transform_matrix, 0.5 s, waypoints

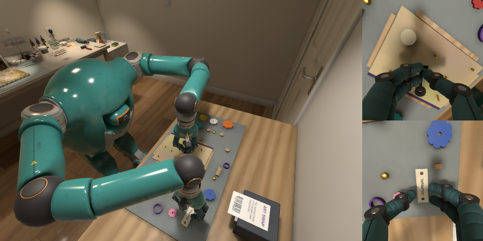R 595 -194 54, 0 1 -100, 100 -4 0, 20, tips 0 -19 146, 12 18 146, -12 18 146. L 479 7 70, -3 1 -100, -85 -53 2, 0, tips 0 8 145, 12 -7 146, -12 -7 146. Base. Camera 690 -394 641, -36 64 -67, 88 47 -3
right matrix: 0.043 0.999 0.004 0.595 0.999 -0.043 0.011 -0.194 0.011 0.004 -1.000 0.054; gripper: 0.020; thumb: 0.000 -0.019 0.146; index: 0.012 0.018 0.146; middle: -0.012 0.018 0.146
left matrix: 0.525 -0.851 -0.026 0.479 -0.851 -0.525 0.010 0.007 -0.022 0.018 -1.000 0.070; gripper: 0.000; thumb: 0.000 0.008 0.145; index: 0.012 -0.007 0.146; middle: -0.012 -0.007 0.146
base: 0.000 0.000 0.000

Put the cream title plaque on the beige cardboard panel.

right matrix: 0.043 0.999 0.005 0.595 0.999 -0.043 0.011 -0.194 0.011 0.004 -1.000 0.054; thumb: 0.000 -0.019 0.145
left matrix: 0.046 -0.999 0.000 0.416 -0.999 -0.046 0.006 -0.034 -0.006 -0.001 -1.000 0.056; thumb: 0.000 0.005 0.144; index: 0.012 -0.005 0.145; middle: -0.012 -0.004 0.145
